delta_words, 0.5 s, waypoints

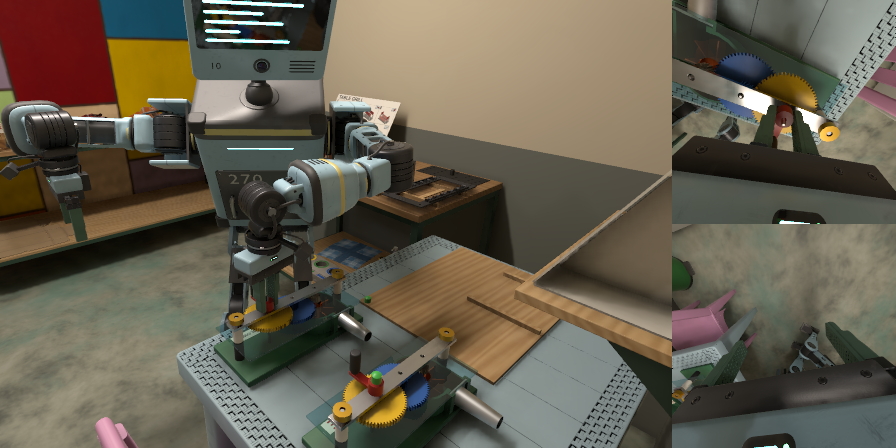R -559 377 823, 0 100 -1, -65 1 76, 110. L -125 472 689, 0 100 0, -60 0 -80, 22. Base. Camera 1308, 1 40 92, 100 -2 0

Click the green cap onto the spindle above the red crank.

R away 1 L up 8 tipaway 0 open 10 B500500500
